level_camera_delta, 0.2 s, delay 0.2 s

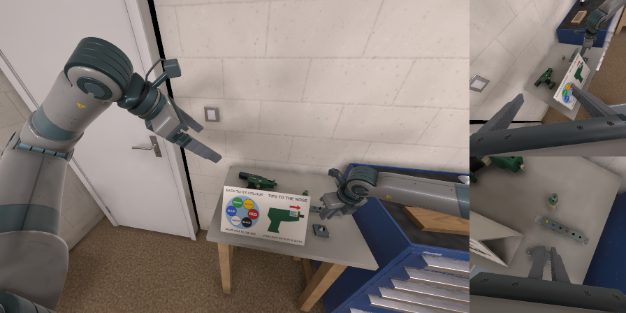R 377 562 407, 1 97 25, 99 -4 11, 15. L -83 213 403, 48 73 48, 47 25 -85, 128. Base. Camera 633, 0 55 84, 100 0 0

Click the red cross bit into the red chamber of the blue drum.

R533504542537520502500 L500501501 B500500500
